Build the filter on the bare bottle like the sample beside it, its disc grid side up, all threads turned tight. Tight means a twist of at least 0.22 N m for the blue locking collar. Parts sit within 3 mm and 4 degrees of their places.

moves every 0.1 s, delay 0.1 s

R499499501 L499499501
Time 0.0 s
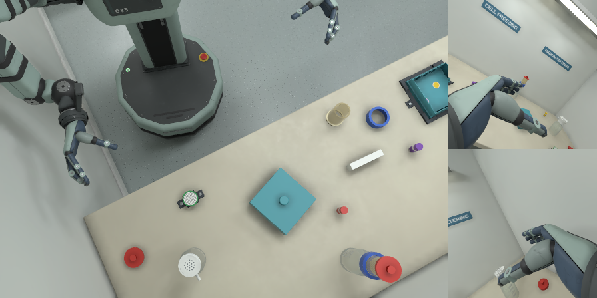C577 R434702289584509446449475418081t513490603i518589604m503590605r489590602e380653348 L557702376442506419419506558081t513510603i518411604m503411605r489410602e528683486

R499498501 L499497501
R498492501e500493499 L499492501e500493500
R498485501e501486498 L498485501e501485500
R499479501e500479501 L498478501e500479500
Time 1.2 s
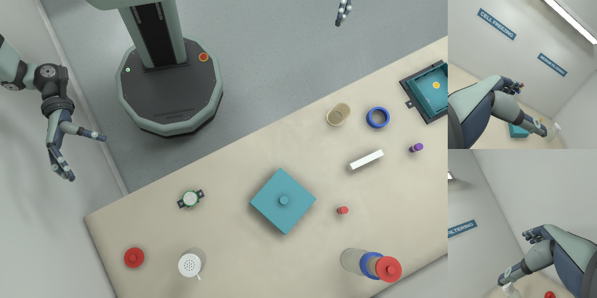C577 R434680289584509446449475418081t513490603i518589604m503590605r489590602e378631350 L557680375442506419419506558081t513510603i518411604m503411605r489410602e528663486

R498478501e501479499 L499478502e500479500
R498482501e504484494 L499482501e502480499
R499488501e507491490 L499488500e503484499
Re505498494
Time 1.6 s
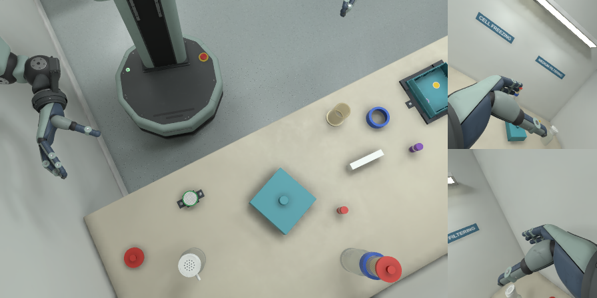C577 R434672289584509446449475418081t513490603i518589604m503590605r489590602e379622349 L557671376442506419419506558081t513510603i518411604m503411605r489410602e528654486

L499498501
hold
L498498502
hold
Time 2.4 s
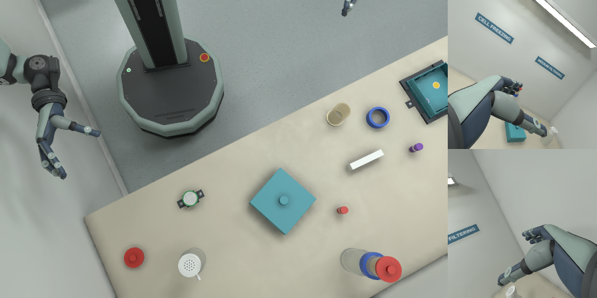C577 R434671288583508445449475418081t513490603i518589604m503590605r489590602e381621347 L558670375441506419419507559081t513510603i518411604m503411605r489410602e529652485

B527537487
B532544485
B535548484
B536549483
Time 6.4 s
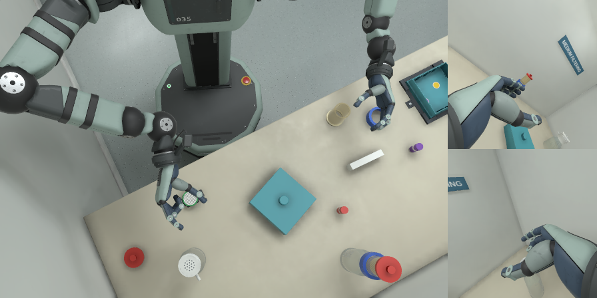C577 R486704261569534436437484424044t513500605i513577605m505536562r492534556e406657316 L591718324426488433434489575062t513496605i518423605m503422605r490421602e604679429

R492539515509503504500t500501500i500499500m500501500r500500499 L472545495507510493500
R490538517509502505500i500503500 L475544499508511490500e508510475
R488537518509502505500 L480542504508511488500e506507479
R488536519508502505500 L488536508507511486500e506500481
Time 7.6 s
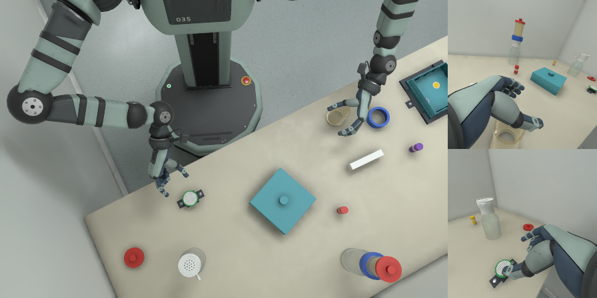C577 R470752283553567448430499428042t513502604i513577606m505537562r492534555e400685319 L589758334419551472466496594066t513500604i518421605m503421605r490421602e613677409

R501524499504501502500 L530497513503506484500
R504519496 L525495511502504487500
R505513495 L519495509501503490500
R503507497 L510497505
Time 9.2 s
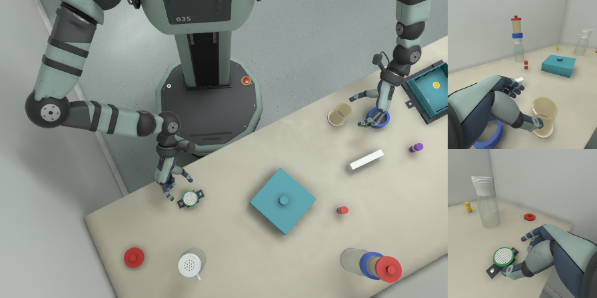C577 R473765279550571450430500429042t513502604i513577606m505537562r492534555e406694318 L603757340432571482474500597066t513500604i518421605m503421605r490421602e611671416

R510516490
R508512492
R505509495
R502504497
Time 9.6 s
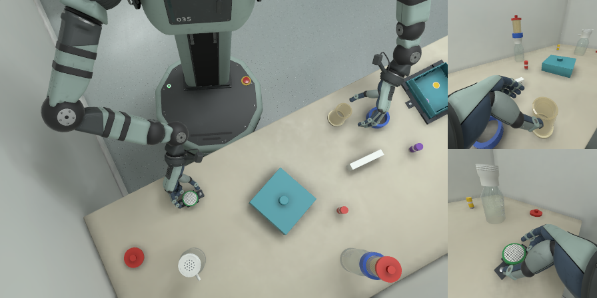C577 R478772275550571450430500429042t513502604i513577606m505537562r492534555e412698318 L603757340432571482474500597066t513500604i518421605m503421605r490421602e611671416

R500501500
hold
hold
R499500501501499500500t500502500
R500500500501498500500t500505500i500497500
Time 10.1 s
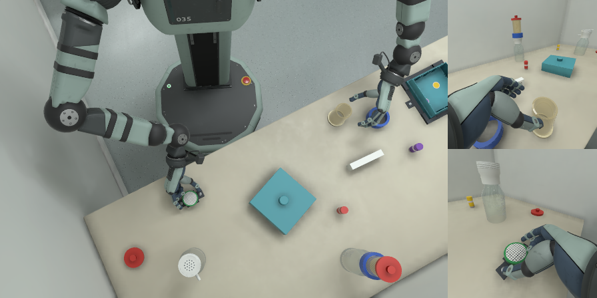C577 R478773274550571450430500429042t513502604i513577606m505537562r492534555e413699318 L603757340432571482474500597066t513500604i518421605m503421605r490421602e611671416

Rt500508500i500493500
Rt500510500i500490500
Rt500504500i500492500
Rt500502500i500497500
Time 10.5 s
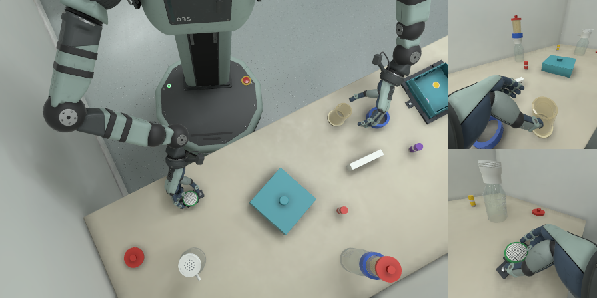C577 R479773274551571452431501428031t513509604i513570606m505537562r492534555e413699318 L603757340432571482474500597066t513500604i518421605m503421605r490421602e611671416

Rt500504500i500495499
Rt501519497i502482496m500500498r500500498
Rt502531492i503471491m500500497
R499498501t502529493i503474493r500500498
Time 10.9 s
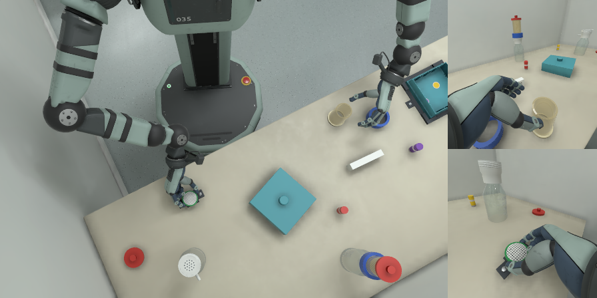C577 R479773274551571452431501428027t513511605i513566605m505537562r492534555e413699318 L603757340432571482474500597066t513500604i518421605m503421605r490421602e611671416

R499487500499501500500t502525494i503477494m500500497r500500498
R498475499499502500500t501519497i502482497r500500498
R498464496500501500500t501514498i500486498m500500497r500500498
R497457492500499500500t501510499i500490499r500500498
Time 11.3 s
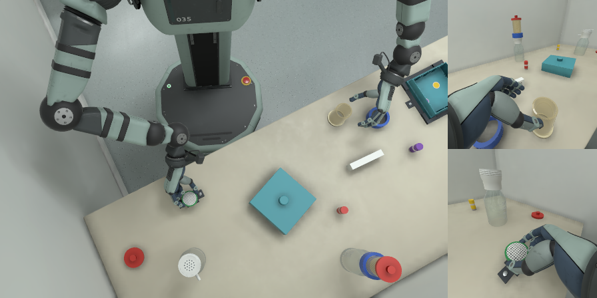C577 R478768274550571450430500429026t513512605i514565605m505537558r492534552e410698318 L603757340432571482474500597066t513500604i518421605m503421605r490421602e611671416

R494452486500498500500t501507499i501492499m500500498r500500498
R493452480500498500500t501506499i501494499m500500498r500501498
R491454474499498500500t500505500i500495500e493516514
R489456469499498499500t500506500i500494500m501500500r500501500e501509505
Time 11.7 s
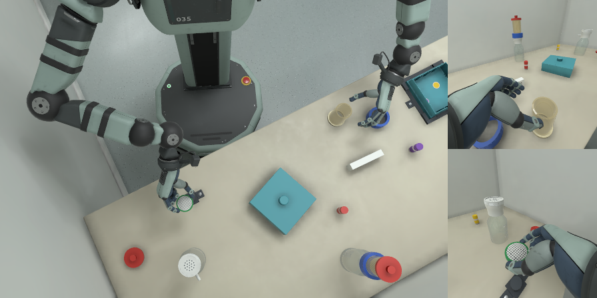C577 R477748268551572452431500427027t513512604i513566605m505537555r492534549e400704326 L603757340432571482474500597066t513500604i518421605m503421605r490421602e611671416

R488460465499498499500t501510499i501490499
R487466464500498500500t500512498i501489498m500500499r500501499
R489479462500498500500t500511499
R493492462500498500500t500510499i501490499m500501498r500501498
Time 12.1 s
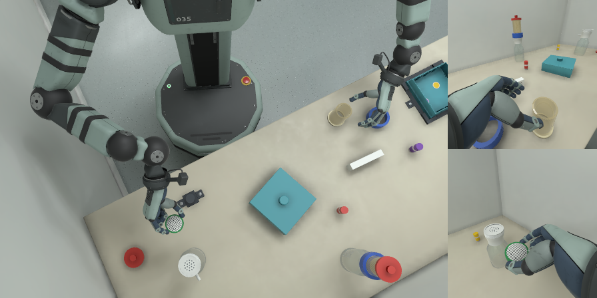C577 R472732254553571454434500425027t513512605i512566605m506537555r492535549e402705326 L603757340432571482474500597066t513500604i518421605m503421605r490421602e611671416

R501501466t501509499i501491499e510490489
R511505473499499500500t501509499
R516505481
R514503487i501492499
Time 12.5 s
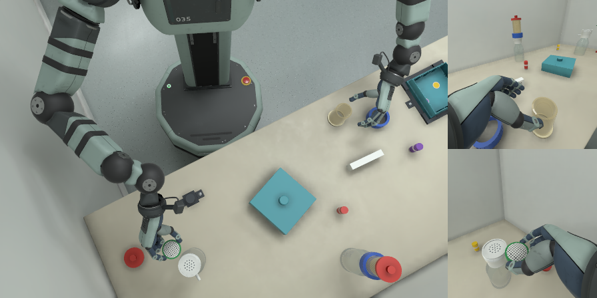C577 R473732239554571455435500424028t513512605i512566605m506538553r491536547e406700321 L603757340432571482474500597066t513500604i518421605m503421605r490421602e611671416

R507501494
R501500499
hold
Ri501490499
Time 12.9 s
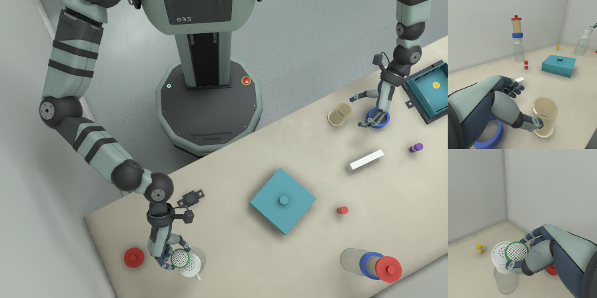C577 R477733235554571455436500424028t513512605i513566605m506538553r491536547e410699319 L603757340432571482474500597066t513500604i518421605m503421605r490421602e611671416

R500499500t501510499
R506498496500500499500
R511497492 L499499500
R511499491
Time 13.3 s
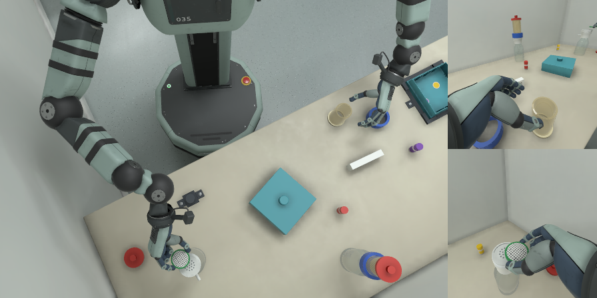C577 R478732234554571455436500424028t513512605i513566605m506538553r491536547e412699318 L603757340432571482474500597066t513500604i518421605m503421605r490421602e611671416

R509503492501500500500
R505505495
R501505499
hold
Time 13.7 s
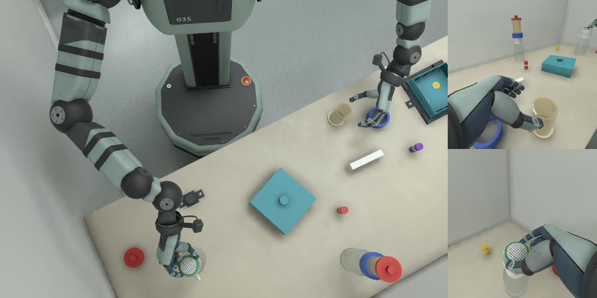C577 R482733230554571455436501424028t513512605i513566605m506538553r491536547e417698316 L603757340432571482474500597066t513500604i518421605m503421605r490421602e611671416

hold
R499500501
R499500501
hold
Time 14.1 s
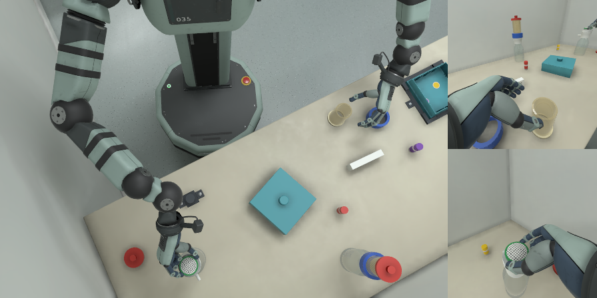C577 R482734230554571455436501424028t513512605i513566605m506538553r491536547e417698316 L603757340432571482474500597066t513500604i518421605m503421605r490421602e611671416

hold
Rt500504500i500496500
Rt500501500i500499500
Rt500499500i500501500
hold
Rt500499500i500501500
Rt500499500i500501500
Rt500495500i500505500
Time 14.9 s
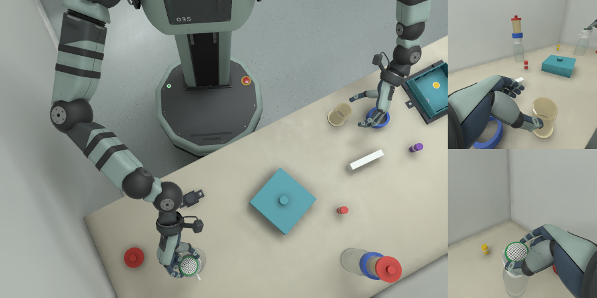C577 R482734230554571455436501424030t513510605i513568605m506538553r491536547e417698316 L603757340432571482474500597066t513500604i518421605m503421605r490421602e611671416

Rt500495500i500505500m500499504r500499504
Rm500498506r500498505
Rm500499506r500498506
R495496504m499500505r500499504
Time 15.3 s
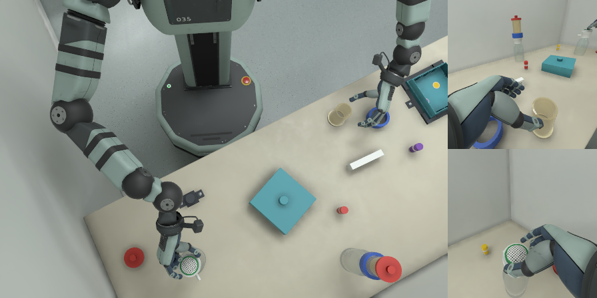C577 R482734230554571455436501424037t513506605i513573605m506537556r492535550e417698316 L603757340432571482474500597066t513500604i518421605m503421605r490421602e611671416

R488489510r500499503
R480489516498500497500m500500502
R473496522494500493500r500500501e462508519
R472508525492501491500m500500501
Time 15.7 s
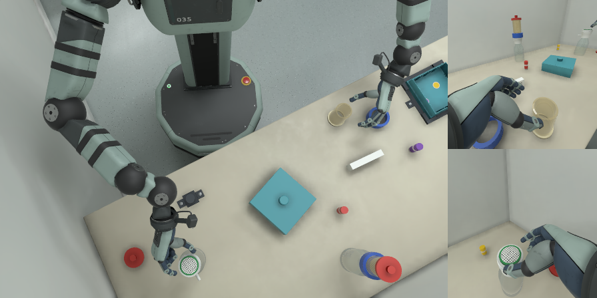C577 R478731234555570454436501424038t513505605i513573605m505537561r492534555e411699318 L603757340432571482474500597066t513500604i518421605m503421605r490421602e611671416

R476519523490501489500
R482528519489501487500
R485533515489501486500
R491532508490501488500e503521511
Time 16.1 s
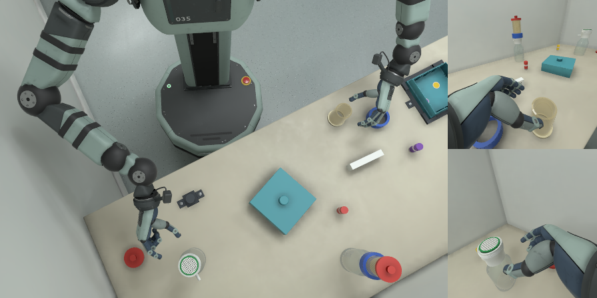C577 R468738243564553445435501424038t513505605i513573605m505537562r492534555e396702328 L603757340432571482474500597066t513500604i518421605m503421605r490421602e611671416

R498529500490502490500
R506523495492502492500
R510515492
R509508493499500498500
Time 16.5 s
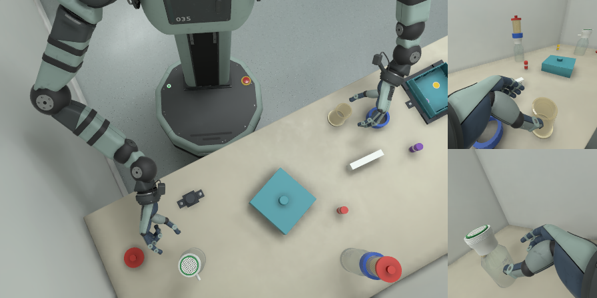C577 R468751243570535438434500425038t513505605i513573605m505537562r492534555e400710331 L603757340432571482474500597066t513500604i518421605m503421605r490421602e611671416

hold
hold
hold
hold
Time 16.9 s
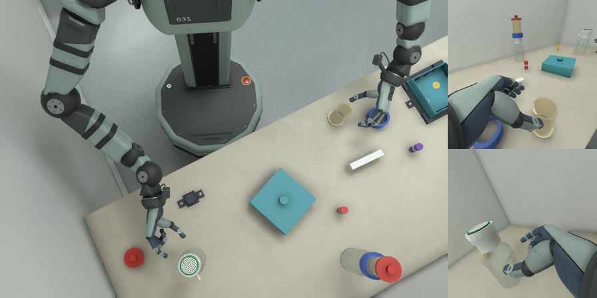C577 R470753241571534438434501425038t513505605i513573605m505537562r492534555e404712330 L603757340432571482474500597066t513500604i518421605m503421605r490421602e611671416

hold
Rt500499500i501503500m500500503r500500501
Rt500494500i502508500m499501517r500498511
Rt500489500i504511500m498524537r499509533
Rt500487499i504510500m499546538r498540545
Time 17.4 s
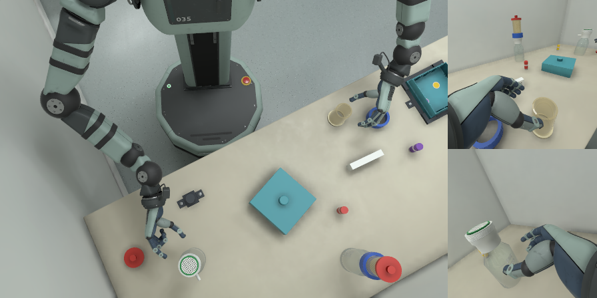C577 R470753241571534438434501425041t513503605i514577606m505536568r492533558e404712330 L603757340432571482474500597066t513500604i518421605m503421605r490421602e611671416

Ri503508499m499544523r498554533
Rt500495499m500531506r499540513
Rm500515499r500521500
Rm500507499r500510498
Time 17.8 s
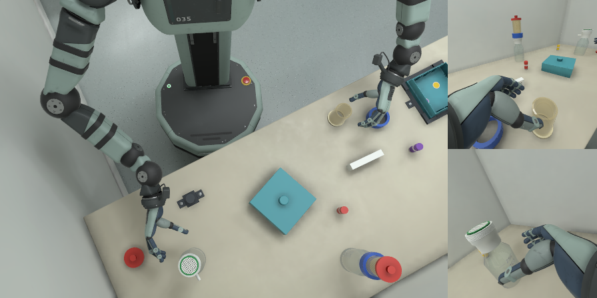C577 R470753241571534438434501425081t513491604i518588605m503582606r489580604e404712330 L603757340432571482474500597066t513500604i518421605m503421605r490421602e611671416

hold
Rm500501500
hold
hold
